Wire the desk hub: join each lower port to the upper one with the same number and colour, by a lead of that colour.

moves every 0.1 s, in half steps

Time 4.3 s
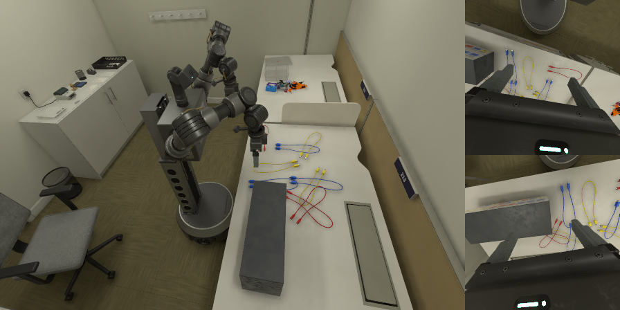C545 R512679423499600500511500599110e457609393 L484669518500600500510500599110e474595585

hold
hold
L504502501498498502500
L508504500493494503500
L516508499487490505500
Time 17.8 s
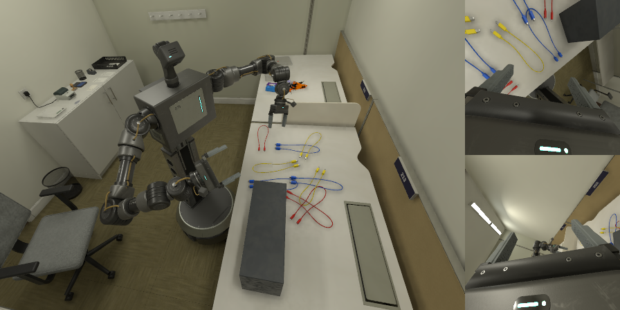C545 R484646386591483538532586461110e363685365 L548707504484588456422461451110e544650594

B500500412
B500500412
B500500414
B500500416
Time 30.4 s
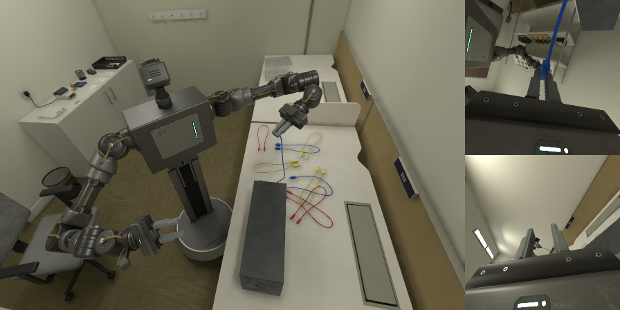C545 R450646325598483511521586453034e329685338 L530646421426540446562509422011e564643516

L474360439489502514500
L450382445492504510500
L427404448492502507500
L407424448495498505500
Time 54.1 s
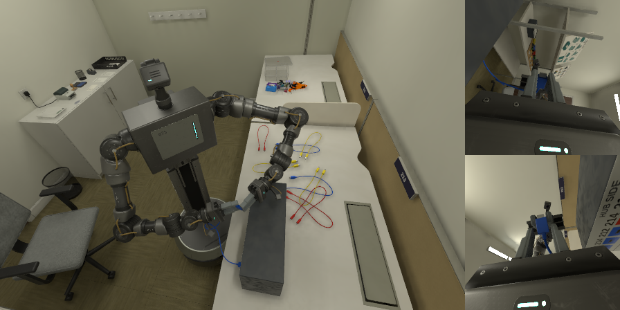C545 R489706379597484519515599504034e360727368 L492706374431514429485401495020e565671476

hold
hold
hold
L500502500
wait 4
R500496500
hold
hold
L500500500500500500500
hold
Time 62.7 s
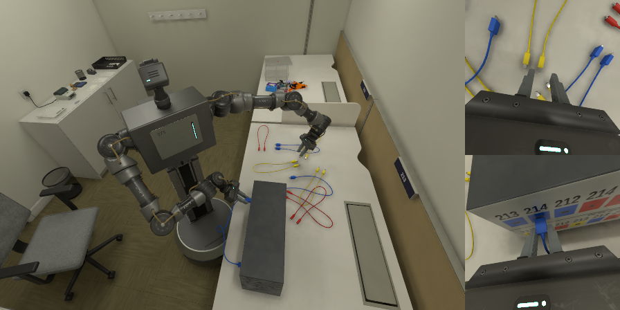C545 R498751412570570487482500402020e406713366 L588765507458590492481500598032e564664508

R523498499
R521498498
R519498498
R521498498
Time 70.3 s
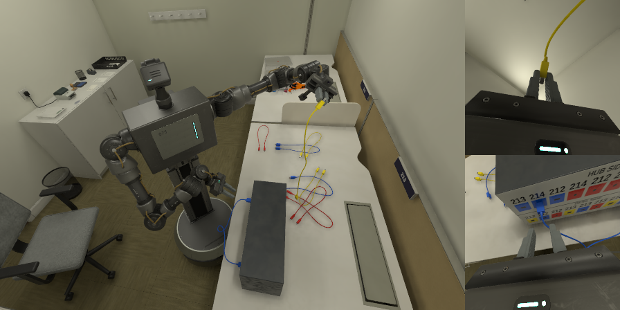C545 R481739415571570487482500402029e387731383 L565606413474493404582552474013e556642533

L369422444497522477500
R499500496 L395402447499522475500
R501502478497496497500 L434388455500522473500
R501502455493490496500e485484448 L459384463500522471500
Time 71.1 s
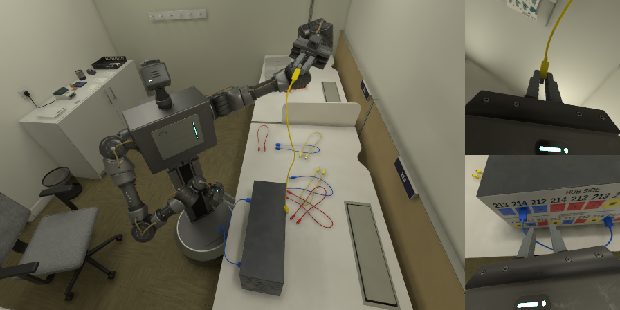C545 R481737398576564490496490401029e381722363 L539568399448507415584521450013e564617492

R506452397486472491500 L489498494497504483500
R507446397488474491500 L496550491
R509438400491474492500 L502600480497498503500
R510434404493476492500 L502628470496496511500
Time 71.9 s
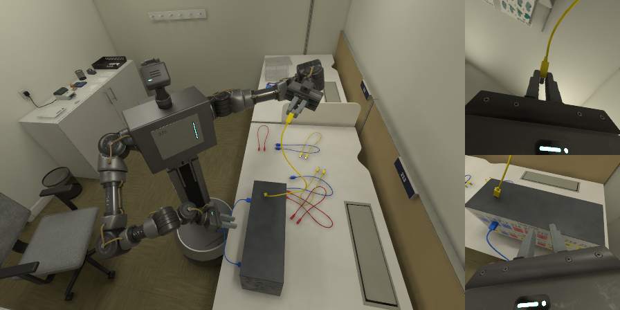C545 R484713360583555508525477406029e370695336 L536602386450501413584523452013e568640498

R510422414500482492500 L482638412502490531500e503574476
R514418413500482490500 L485636409503488535500e502574462
R516418413502482490500 L485642409504482540500
R520414416504482489500 L485642409505478544500
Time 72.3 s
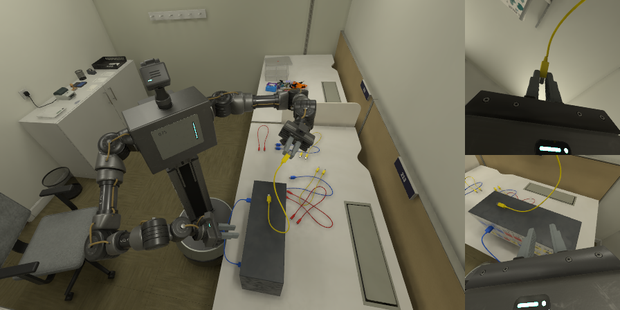C545 R486700345584551517533476409029e370683330 L533625371456493410581540457013e568655492

R523412419504484489500 L482644410508474547500
R528418424505484487500 L481644414510470549500
R540426435508484483500 L479646416514466552500e465612425
R553442454510484482500 L477646417515464552500e453614421
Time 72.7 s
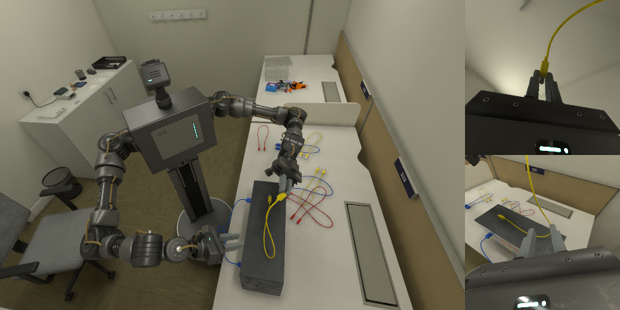C545 R492682328586541530542476413029e377671327 L529656352479488403568569477013e564675479

R563476485507490487500 L475636423514466548500e443610421
R567504510 L475622433514470542500e436602427
R561522523 L478594448510476531500e441582442
R546518522 L483568466506482520500e452560457
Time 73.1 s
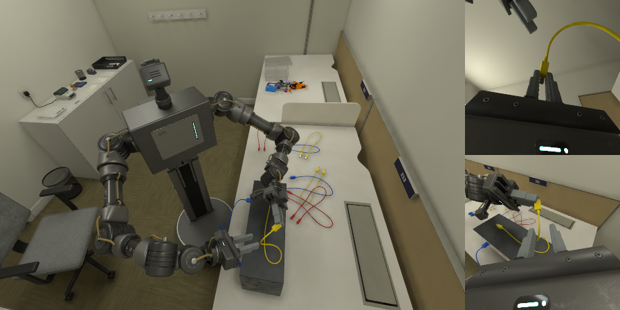C545 R505680328586535536545476414029e389668329 L525680339502494400548588496013e552695465

R526512512 L490534481502488511500
hold
hold
hold
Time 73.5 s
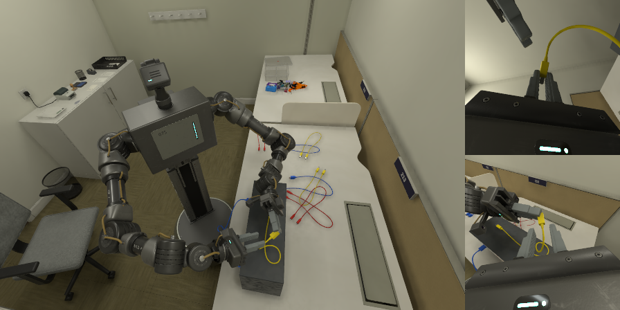C545 R508682329587535535545476414029e392669330 L523685337507495400544590499013e549699462

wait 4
L500498500
hold
hold
hold
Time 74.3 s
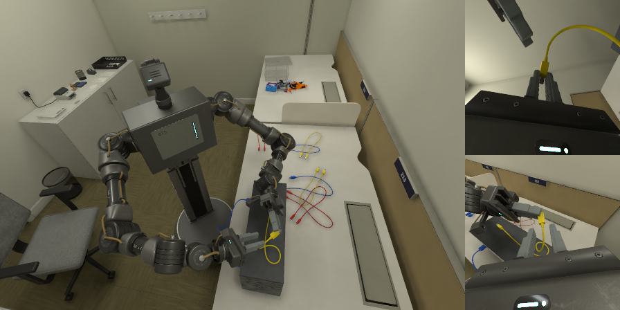C545 R508682329587536535545476414029e392669330 L523684337507495400544590499013e549699462

R514510509
R531520517
R546526524502498500500
R549524521
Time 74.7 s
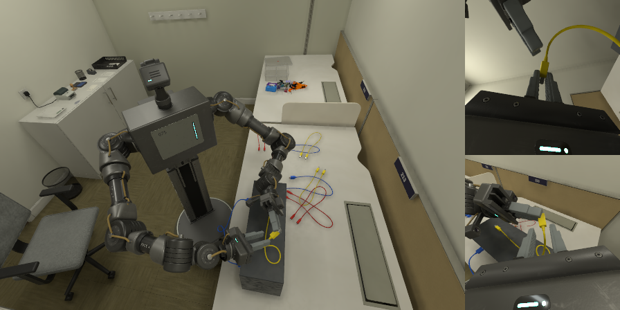C545 R513685332586536536545476414029e396670332 L523684337507495400544590499013e549699462

R543518519
R534516515
R519508508
R507502504
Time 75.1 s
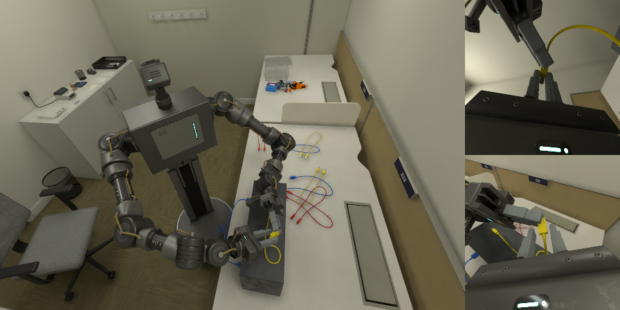C545 R520688335586535536546477414029e403670334 L524684337507495400544590499013e549699462

hold
hold
R500500500500502500471
hold
R500500500500500500500
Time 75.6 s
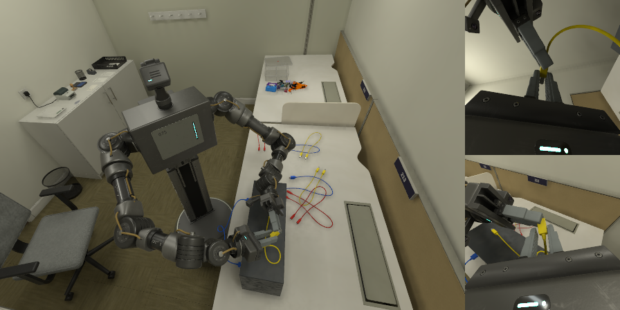C545 R520688335587535535545477414016e402670334 L523684337507495400544590499013e549699462

hold
hold
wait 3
L500500498500500500518
hold
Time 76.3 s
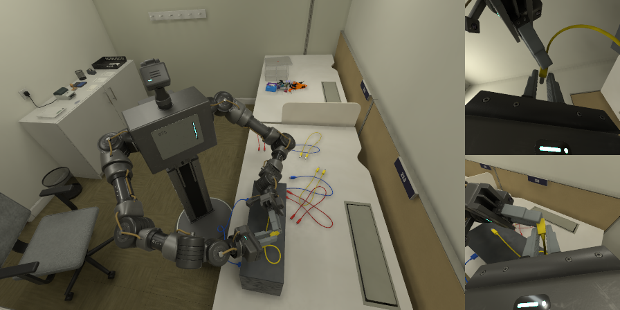C545 R520688335586535536545477414015e403670334 L524685337507495400544590499026e549699462

hold
hold
L497500516
L496500540
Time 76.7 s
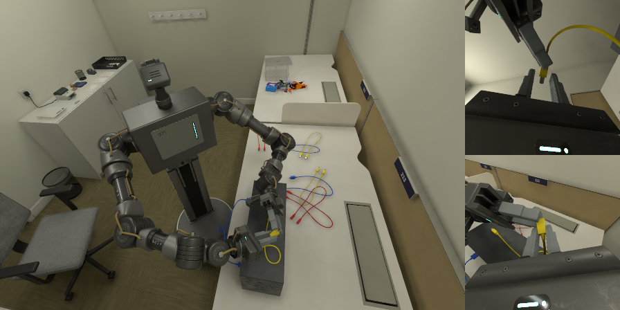C545 R520688335586535536545477414015e403670334 L523685338507495400544590499031e549699462

L495504554504506491500
L494504548512516474500
L495508532517526459500
L497510516519532447500
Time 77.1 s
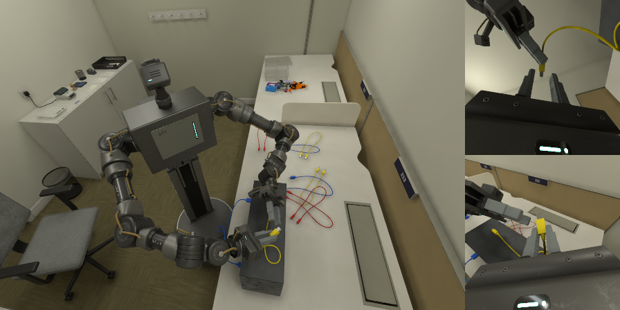C545 R520688335586535536545477414015e403670334 L522686346496502400560580499031e555693471

L494514507516538442500e543418511
L495512503513540439500
L499512504509542439500
L499510506505542438500
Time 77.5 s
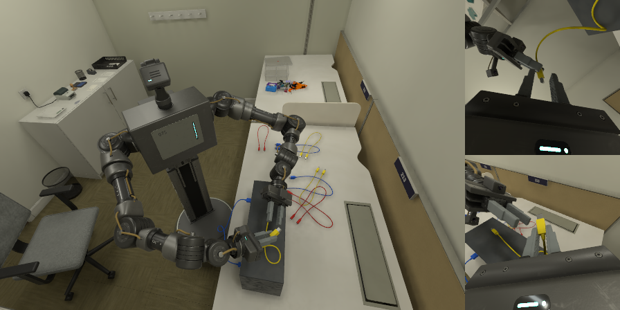C545 R520688335586535536545477414015e403670334 L522688347476515404583555488031e562679472

L500510508501542439500
L498510510496542442500
L500510510494544441500
L501510513490544441500
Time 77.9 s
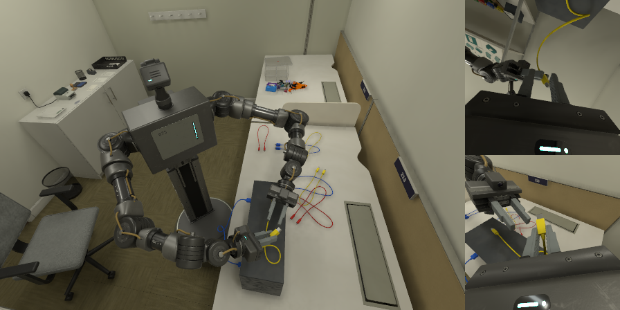C545 R520688335586535536545477414015e403670334 L522690349457528414590514459031e564671471

L501508515488544442500
L502510519485544444500
L502510519483544445500
L502510521481544445500
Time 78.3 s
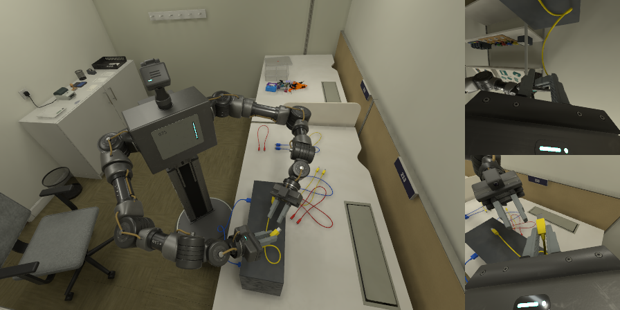C545 R520688335586535536545477414015e403670334 L522692352446537424576482438031e565663468

L501510523479546444500e504452489
L503508525477546446500
L502510527477546446500
L502510529476546448500
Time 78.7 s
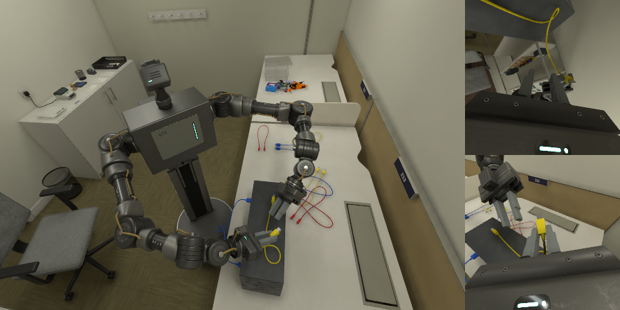C545 R520688335586535536545477414015e403670334 L523694357440548436537446424031e566655466

L503510533476546448500
L503510535476546448500
L504510538476546448500
L504510538476548448500
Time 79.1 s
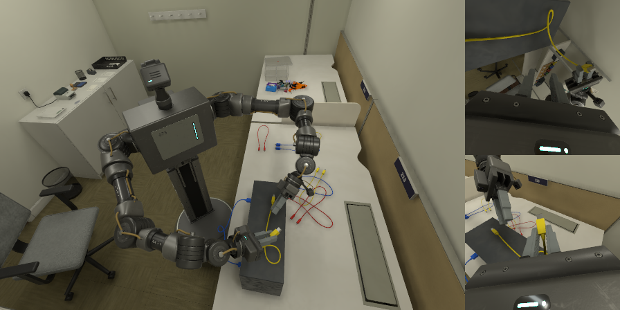C545 R520688335586535536545477414015e403670334 L524696364441560446492429430031e566648466

L506510540478548448500
L505510544478548448500
L504510548480548449500
L506510550482550449500
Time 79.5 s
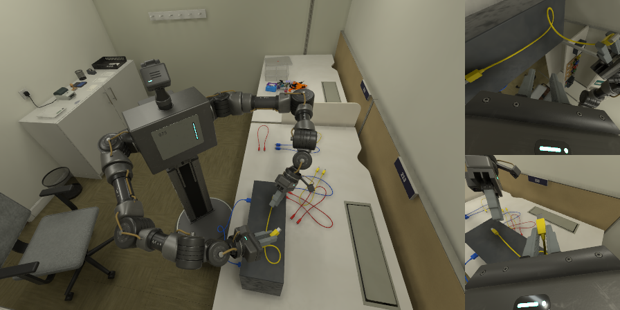C545 R520688335586535536545477414015e403670334 L525698373447572455448431450031e567641467

L507508553485550448500e498452510
L507510555486550448500
L506510559491550447500
L507512563495552448500
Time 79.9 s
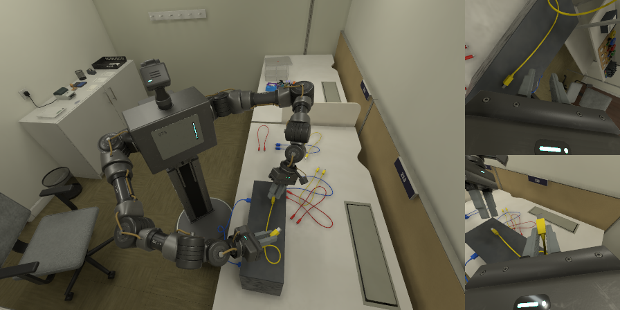C545 R520688335586535536545477414015e403670334 L526700382459583463418448475031e566632469

L507510565499552449500
L509510565503550447500
L509512565507548448500
L509514565513548448500
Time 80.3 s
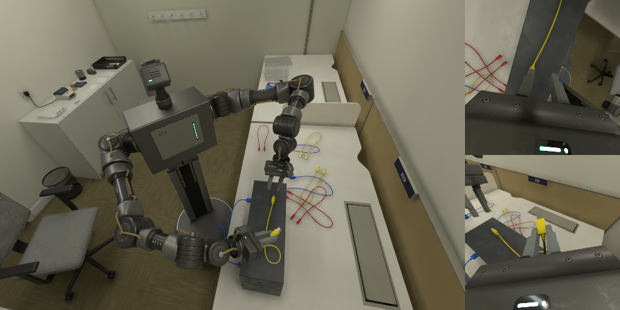C545 R520688335586535536545477414015e403670334 L528702396483595475402484509031e565625469

L507522553516542452500
L506536532518532463500e480476441
L504550511513520478500e483498443
L502558500508508490500
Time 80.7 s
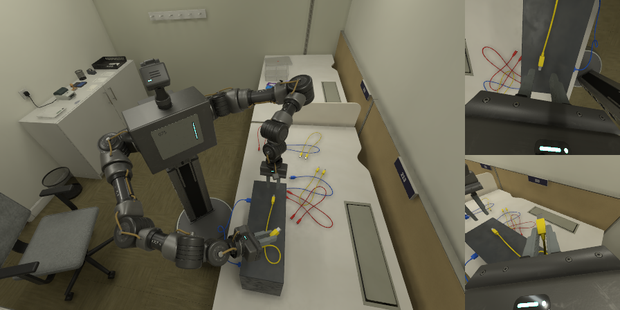C545 R520688335586535536545477414015e403670334 L529710401500599486404504529031e561621459

L503548497
L500526498
hold
hold
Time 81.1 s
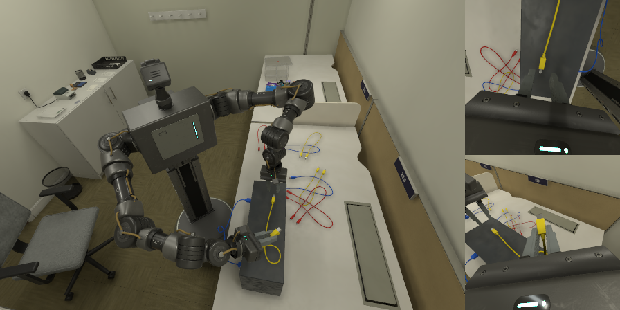C545 R520688335586535536545477414015e403670334 L529714401501599487404505528031e561624456

hold
hold
hold
L503522503501498504500
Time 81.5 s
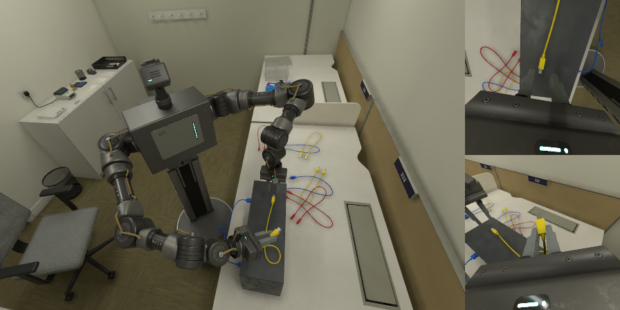C545 R520688335586535536545477414015e403670334 L529714401501599487404505528031e561624456

L505546505501498506500
L505566505503498507500
L504570501501498506500
L501564496
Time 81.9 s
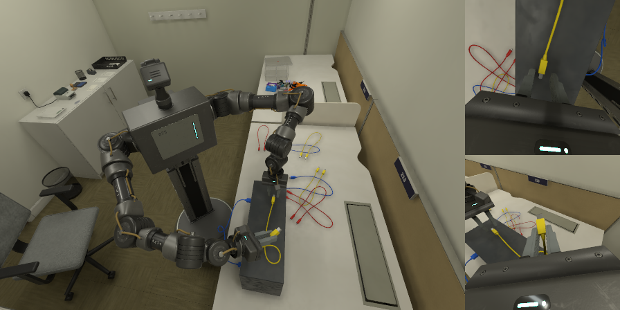C545 R520688335586535536545477414015e403670334 L530727402497599488404500527031e563632456

L499552496500498502500
L498528498
hold
hold
L500500500
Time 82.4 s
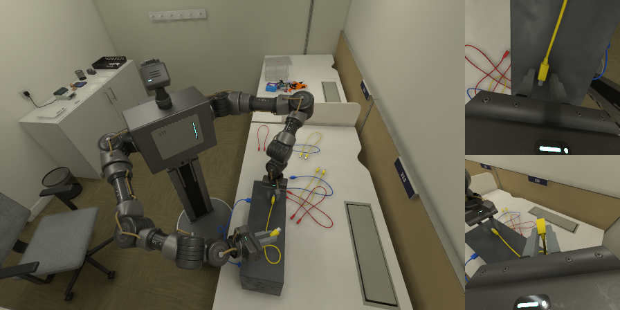C545 R520688335586535536545477414015e403670334 L530732401496599488403500526031e563637455

hold
L500500500500500500469
hold
hold
hold
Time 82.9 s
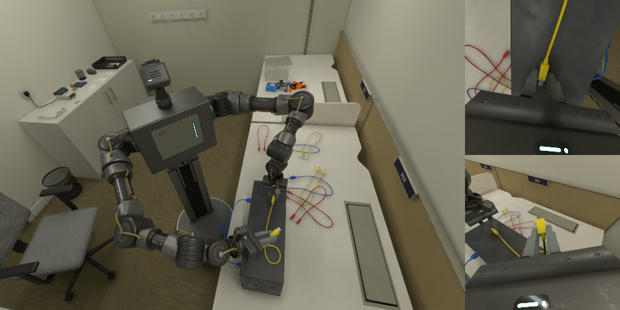C545 R520688335586535536545477414015e403670334 L530732401496599488403500526014e563637455

hold
hold
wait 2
L498476500
L498452500
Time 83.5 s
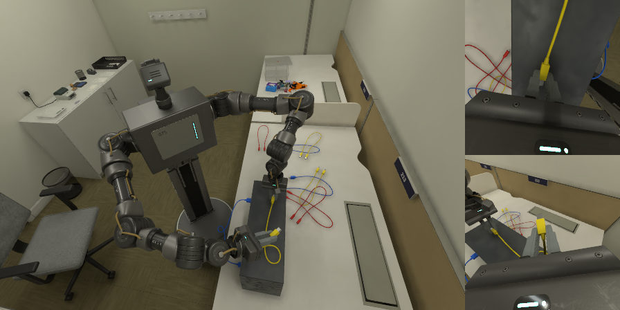C545 R520688335586535536545477414015e403670334 L530729401496599488403500526013e563636455

L500424500e496448511
L497418505502500502500e496444518
L484434527506502520500e505464542
R494498501 L470464555512504541500
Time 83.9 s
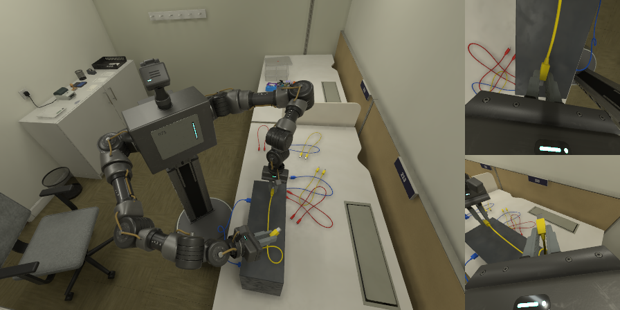C545 R520688335586535536545477414015e403670334 L528716404489599490404492527013e563627459

R475492501500502502500 L459498579515506554500
R452486504499502504500 L454520592515508556500
R416482509501506506500 L448534601515508556500
R387482511502510511500 L446534601513508554500
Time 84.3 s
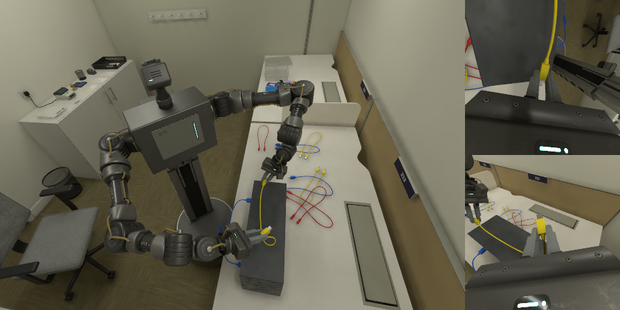C545 R512686336586538534544478413015e394672331 L521719419458591499413460529013e567635475

R370492517503516513500 L446534601513508554500e510550570
R370510526505522515500e384538490 L446530601511510553500
R380538538508528518500 L449528604511508553500
R391560542508532520500 L451526606513508554500
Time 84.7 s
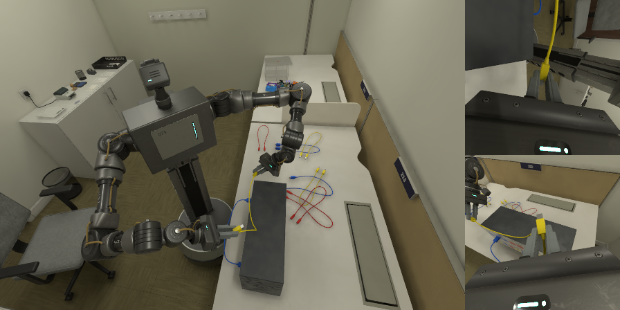C545 R485689341586546521530485406015e371679329 L509725441427567510437427528013e569645488

R407580546510534521500 L451522608514508552500
R419596546510536521500 L449518606510510549500
R435610546510538521500 L452514602509508545500
R450618543510536521500 L455512595508508539500
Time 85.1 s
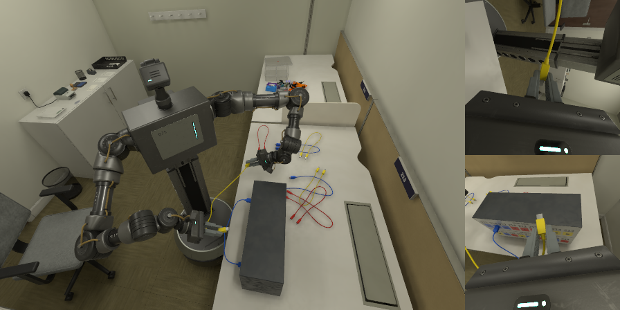C545 R470707350582557503508494401015e358688332 L499729461410540518465410525013e568654495

R468626536510534521500 L465510576508506528500
R482630529508532520500 L476506556506504520500
R497632522508530518500 L487502530
R510624512507526514500 L495500513
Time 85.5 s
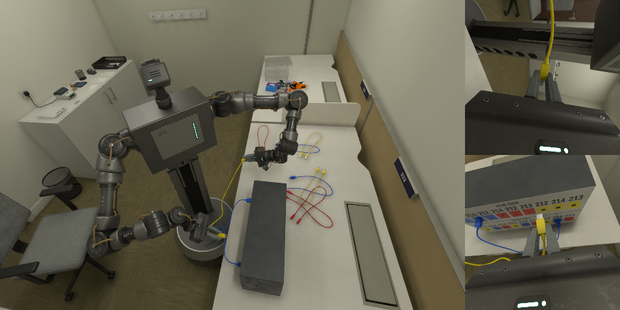C545 R467732355574567491488499401015e358701340 L495730471406528521477405523013e567658497

R520610504504518509500
R526592495501510506500
R528580494
R528576494
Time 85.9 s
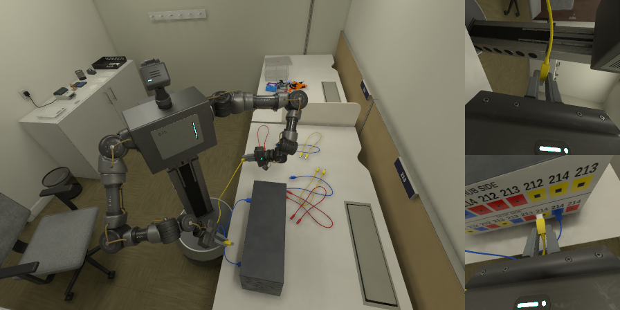C545 R472750355570570487482500402015e361712349 L495730471407528522477406523013e567658498

R528576494
R530574492
R530574494
R530572492
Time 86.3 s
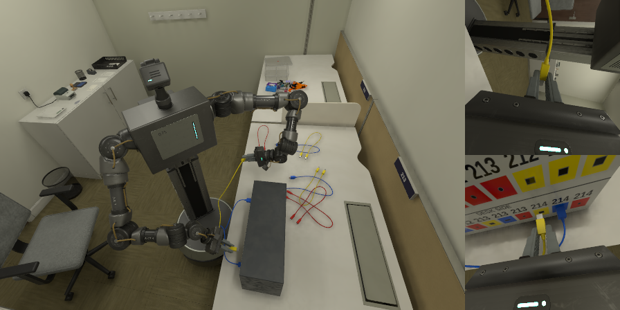C545 R477765354570570487482500402015e363718355 L495730471407528522477406523013e567658497

R526566493
R522554494
R513532497
L498500500
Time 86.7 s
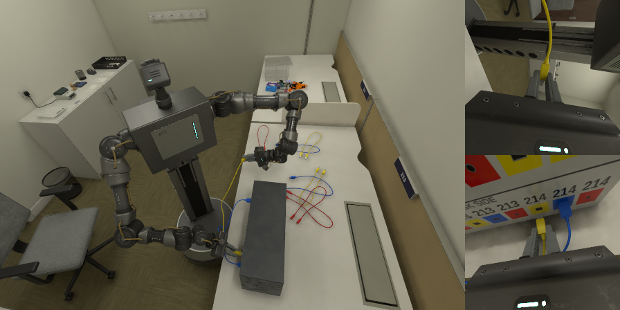C545 R481774353570570487482500402015e367720359 L495730471407528522477406523013e567658497

hold
hold
L500500500
hold
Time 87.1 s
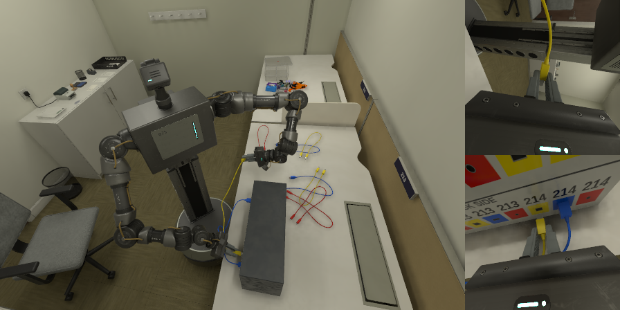C545 R481774353570570487482500402015e367720359 L495730471407528522477406523013e567658497

hold
R500500498 L500502500
hold
hold
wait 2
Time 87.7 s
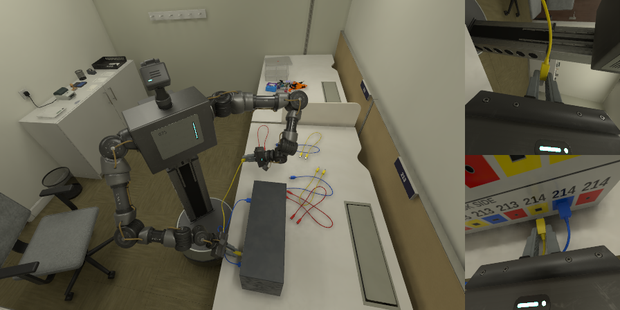C545 R481774353570570487482500402015e368720359 L495730471407528522477406523013e567658497

R511502498
R522504494
R528504494
R530500494
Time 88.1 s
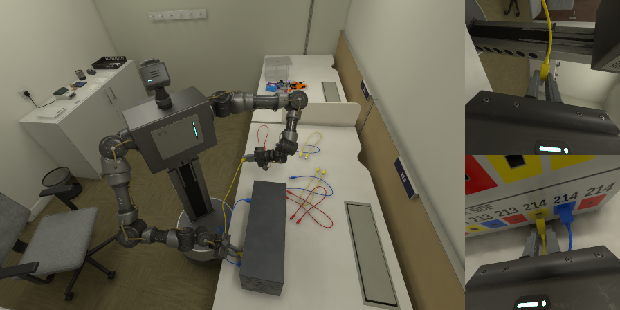C545 R485775352570570487482500402015e371720359 L495730471407528522477406523013e567658497

R530498494
R528498494 L500500500
R524498495
R524498495
